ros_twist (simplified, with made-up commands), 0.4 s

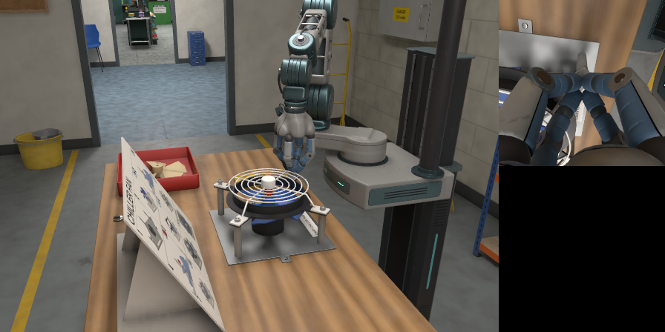R 324 91 128, 0 0 -100, -79 61 0, 7, tips 0 -13 158, 13 0 158, 0 13 158, -13 0 158. Base. Camera 723 1159 597, -23 -90 -38, -97 25 -1

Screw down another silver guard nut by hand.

twist: {linear: {x: 0.000, y: 0.001, z: -0.001}, angular: {x: 0.00, y: 0.00, z: 2.09}}
gripper: {position: 0.005}
thumb: {thumb_x: 0.000, thumb_y: 0.000, thumb_z: 0.000}
index: {index_x: 0.000, index_y: 0.000, index_z: 0.000}
middle: {middle_x: 0.000, middle_y: 0.000, middle_z: 0.000}
ring: {ring_x: 0.000, ring_y: 0.000, ring_z: 0.000}
cmd_vel: {linear: {x: 0.000, y: 0.000}, angular: {z: 0.000}}
